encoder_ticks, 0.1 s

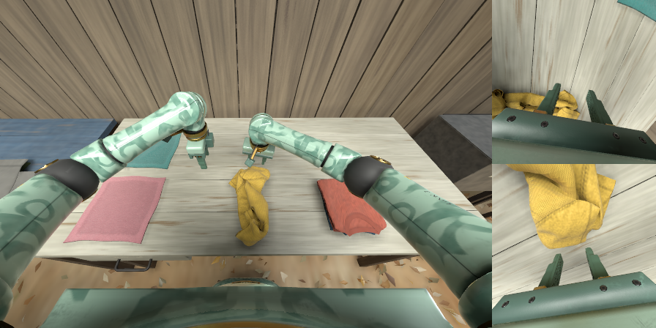R joints 66 10 -73 68 78 -97 96, 565 -45 855, 21 1 -98, 19 98 5, 44. L joints 65 27 -62 92 105 -127 11, 507 146 933, 3 1 -100, 100 3 4, 50. Torso joints 352. Base. Head 0 52. Camera 136 0 1381, 61 0 -79, 0 -100 0
2797,2158,1222,2823,2941,939,3140,44,2790,2358,1343,3094,3247,607,2174,50,352,0,0,2048,2048,2641

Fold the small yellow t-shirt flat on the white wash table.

2792,2150,1220,2807,2930,953,3133,44,2790,2359,1343,3094,3247,607,2173,50,352,0,0,2048,2048,2640
